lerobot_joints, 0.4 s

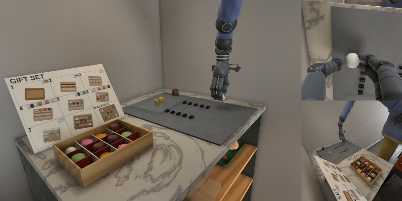R joints 31 133 -124 96 -4 29 30, -226 -948 932, 0 0 -100, 82 57 0, 31, tips 0 -27 176, 15 26 178, -15 26 177. Torso joints 727. Base. Camera 308 -107 1225, -18 -94 -30, -98 21 -6
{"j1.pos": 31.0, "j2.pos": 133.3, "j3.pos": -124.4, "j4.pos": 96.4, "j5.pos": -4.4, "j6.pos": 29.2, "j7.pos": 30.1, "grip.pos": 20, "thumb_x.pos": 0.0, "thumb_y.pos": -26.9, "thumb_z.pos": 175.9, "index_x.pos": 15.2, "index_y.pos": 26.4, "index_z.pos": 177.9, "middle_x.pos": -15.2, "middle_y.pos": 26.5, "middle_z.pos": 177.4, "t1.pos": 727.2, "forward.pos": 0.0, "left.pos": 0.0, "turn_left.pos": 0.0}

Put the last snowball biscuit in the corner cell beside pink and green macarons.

{"j1.pos": 29.5, "j2.pos": 134.5, "j3.pos": -122.8, "j4.pos": 97.8, "j5.pos": -4.8, "j6.pos": 29.4, "j7.pos": 30.3, "grip.pos": 11, "thumb_x.pos": 0.0, "thumb_y.pos": -9.8, "thumb_z.pos": 169.9, "index_x.pos": 15.2, "index_y.pos": 11.6, "index_z.pos": 173.6, "middle_x.pos": -15.2, "middle_y.pos": 12.7, "middle_z.pos": 173.4, "t1.pos": 727.3, "forward.pos": 0.0, "left.pos": 0.0, "turn_left.pos": 0.0}
